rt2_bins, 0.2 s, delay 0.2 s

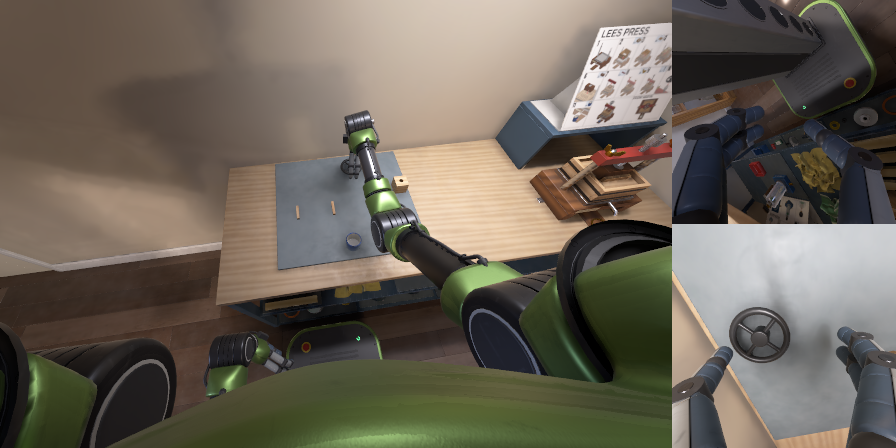R 753 -180 888, -1 0 -100, -98 19 1, 116, tips 0 -67 145, 12 66 147, -12 66 147. L 110 154 758, -32 -47 -82, 60 57 -56, 44, tips 0 31 146, 12 -30 147, -12 -30 147. Base. Head -9 60. Camera 98 -10 1566, 49 -7 -87, -15 -99 0

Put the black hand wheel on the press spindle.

0 129 128 128 128 128 128 21 128 128 128 128 128 128 128 128 128 128 128 128 128 128 128 167 128 128 128 128 128 128 128 128 128 128 128 128 128 128
